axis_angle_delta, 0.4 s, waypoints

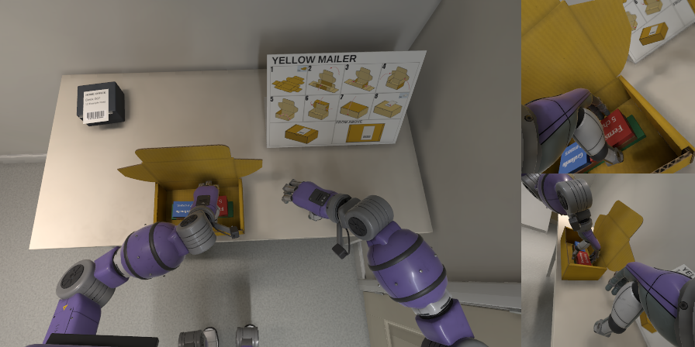R 478 -269 949, 6 7 -100, 64 76 9, 60, tips 15 10 125, 22 84 126, 4 84 126, -12 85 122. L 519 -39 844, 0 0 -100, -100 1 0, 68, tips 15 -6 124, 21 -89 126, 4 -88 125, -13 -87 122. Base. Camera 316 -150 1721, 32 -3 -95, -6 -100 1

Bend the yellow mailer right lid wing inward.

right position: 1.0 0.5 0.2; rotation: 0.40 0.23 -0.89 3.9; gripper: 5.3; thumb: 0.0 0.5 0.0; index: -0.1 -0.5 0.0; middle: 0.0 -0.6 0.0; ring: 0.0 -0.5 0.0
left position: 0.0 0.0 1.0; gripper: 6.7; thumb: 0.0 0.0 0.0; index: 0.0 0.1 0.0; middle: 0.0 0.0 0.0; ring: 0.0 -0.1 0.0
base: 0.0 0.0 0.0
